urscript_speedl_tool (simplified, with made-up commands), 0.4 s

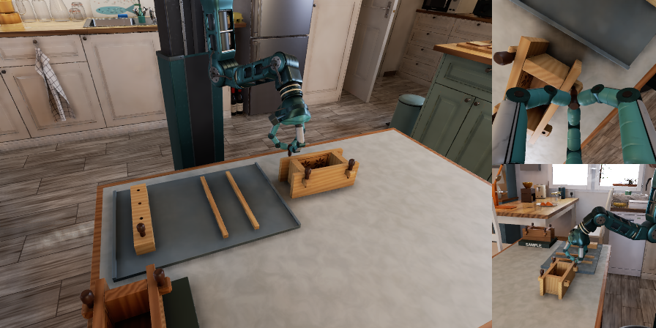R 142 439 706, 4 99 -11, -32 12 94, 12, tips 0 -14 135, 12 7 135, -12 7 136. Base. Camera 534, 1 57 82, 100 -2 0

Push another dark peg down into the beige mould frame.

speedl(in_tool([0.002, 0.000, 0.033, -0.15, 0.01, 0.00]), a=5)
rq_move(255)
set_thumb([0.000, 0.000, 0.000])
set_index([0.000, 0.000, 0.000])
set_middle([0.000, 0.000, 0.000])
set_base([0.000, 0.000, 0.000])
